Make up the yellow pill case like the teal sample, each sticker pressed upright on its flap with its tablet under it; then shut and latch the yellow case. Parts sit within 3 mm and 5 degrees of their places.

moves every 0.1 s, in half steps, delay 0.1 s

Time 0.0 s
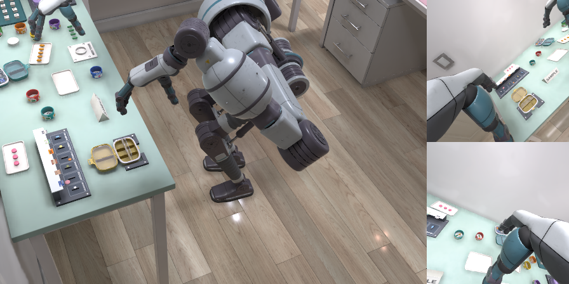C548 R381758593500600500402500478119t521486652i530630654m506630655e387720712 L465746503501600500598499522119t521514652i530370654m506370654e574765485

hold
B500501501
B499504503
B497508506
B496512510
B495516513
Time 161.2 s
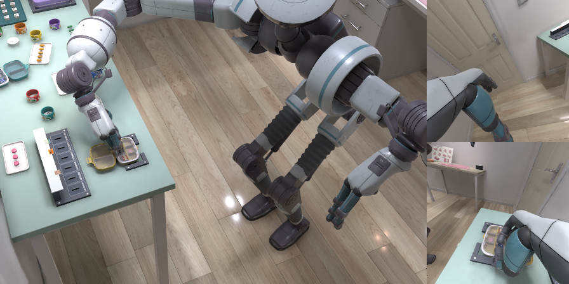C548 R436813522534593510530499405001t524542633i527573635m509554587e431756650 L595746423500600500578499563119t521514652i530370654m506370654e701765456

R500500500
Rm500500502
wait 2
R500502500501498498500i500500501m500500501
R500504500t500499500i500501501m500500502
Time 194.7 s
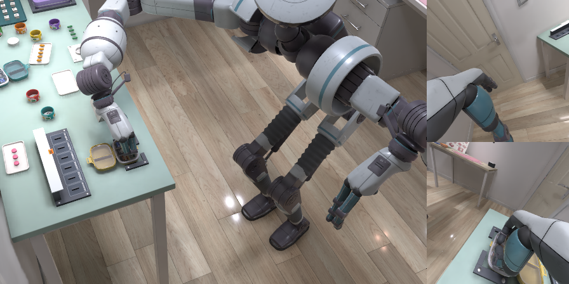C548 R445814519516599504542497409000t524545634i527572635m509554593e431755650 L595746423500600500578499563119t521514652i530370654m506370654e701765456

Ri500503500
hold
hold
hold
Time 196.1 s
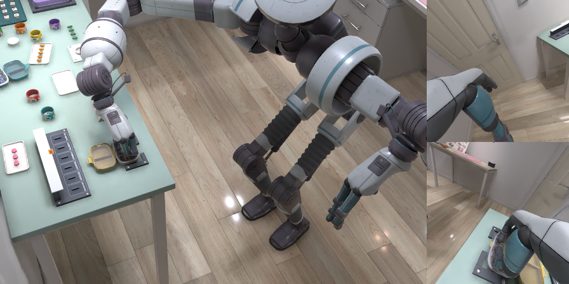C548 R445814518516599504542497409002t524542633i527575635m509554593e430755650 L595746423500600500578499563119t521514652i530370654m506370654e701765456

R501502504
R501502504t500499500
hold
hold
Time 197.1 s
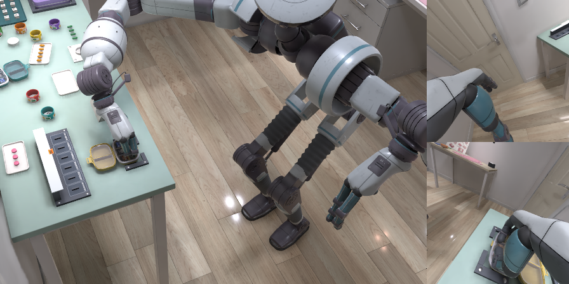C548 R445814519517598503542495410003t524542633i527575635m509554593e431755651 L595746423500600500578499563119t521514652i530370654m506370654e701765456

hold
R499500502496500499500
R500500500497500497500t500500501
R500500500497500497500
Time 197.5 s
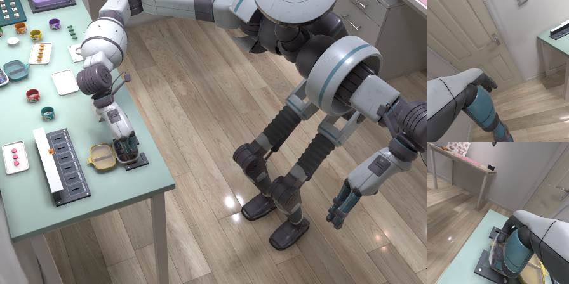C548 R445814519518598500542493410003t524541633i527575635m509554593e431756652 L595746423500600500578499563119t521514652i530370654m506370654e701765456

R500500500496500499500
R500500500496500499500t500501500
R500500500496500499500
R500500500495500497500
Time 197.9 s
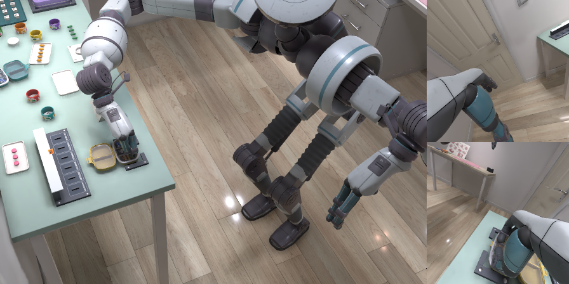C548 R445814519519598498542490410003t524542633i527575635m509554593e432757653 L595746423500600500578499563119t521514652i530370654m506370654e701765456

hold
R499500502497500497500
hold
R498500499
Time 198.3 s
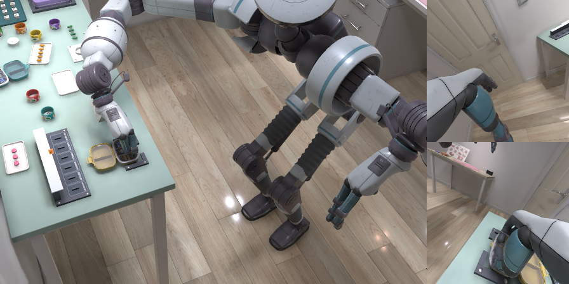C548 R445814519521598495542487410002t524542633i527575635m509554593e432757655 L595746423500600500578499563119t521514652i530370654m506370654e701765456

hold
hold
hold
Rt500499500
Rt500503500i500497500
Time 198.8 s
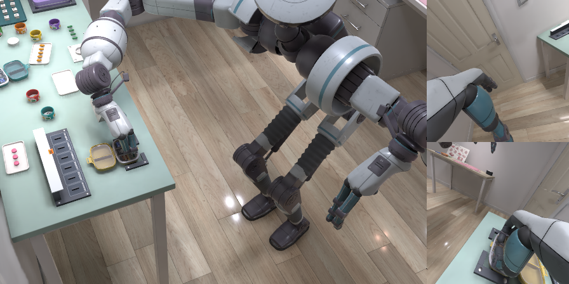C548 R445814519521598495542487410002t524542633i527575635m509554593e432757654 L595746423500600500578499563119t521514652i530370654m506370654e701765456

R499500502t500504500i500495500
Rt500505500
Rt500504500i501495500
Rt500503500i501495500
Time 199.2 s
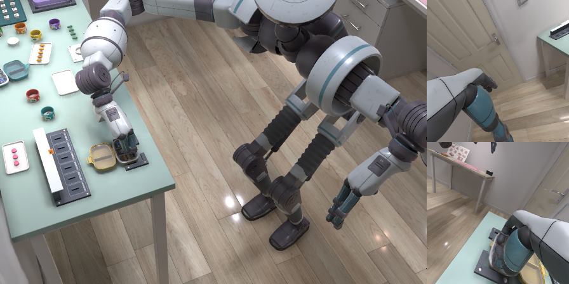C548 R445814519521598495542487410000t524546633i527571635m509554593e432757655 L595746423500600500578499563119t521514652i530370654m506370654e701765456

Rt500503500i501495500
Rt500504500i500497500
Rt500500499
Rt500502499i500498499m500500497
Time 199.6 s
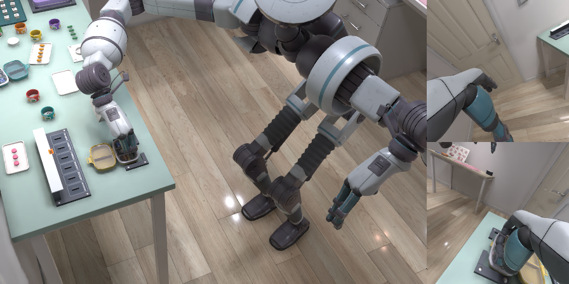C548 R445814519521598495542487410000t524549634i528566636m509554593e432757655 L595746423500600500578499563119t521514652i530370654m506370654e701765456

Ri500497499m500499496
hold
R499500502m500500496
R499500504
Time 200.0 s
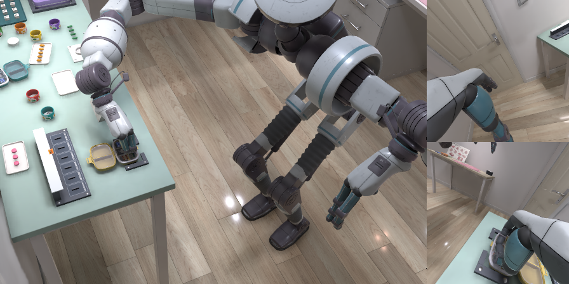C548 R445814519521598495542487410000t524549633i528565636m509554589e432757655 L595746423500600500578499563119t521514652i530370654m506370654e701765456

R499500504m500501497
hold
hold
hold
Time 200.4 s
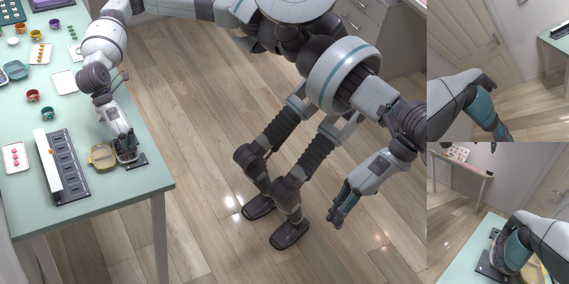C548 R445814519521598495542487410000t524549633i528565636m509555586e433757655 L595746423500600500578499563119t521514652i530370654m506370654e701765456

hold
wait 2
R499500502500498500500
R499500502500496500500
R500500500500496500500
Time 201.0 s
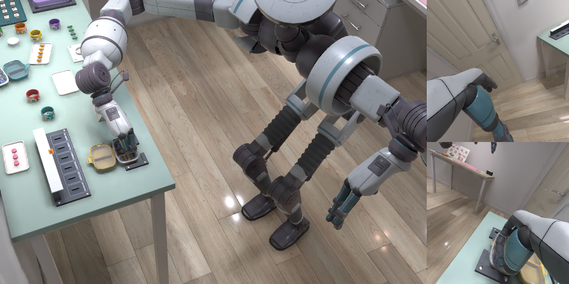C548 R445814520521598496543487411000t524549633i528565636m509555586e433757655 L595746423500600500578499563119t521514652i530370654m506370654e701765456

R500502500500496500500
R500502500500496500500
R499500502500496500500
R499500502500496500500
